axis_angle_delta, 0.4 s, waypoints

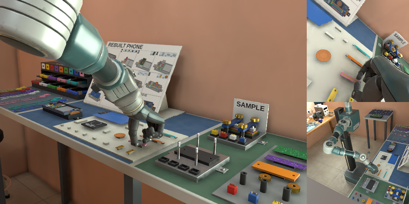R 497 -343 12, 0 0 -100, 100 2 0, 0, tips 17 35 106, 19 55 107, 7 44 72, -10 40 64, -21 39 57. Base. Camera -48 -876 332, 72 65 -25, 68 -74 1

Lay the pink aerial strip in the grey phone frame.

position: 0.0 0.1 2.3; thumb: 0.0 0.4 -0.2; index: 0.0 -0.3 -0.2; middle: 0.0 0.0 -0.6; ring: 0.0 0.0 -0.5; little: 0.0 0.2 -0.4
base: 0.0 0.0 0.0
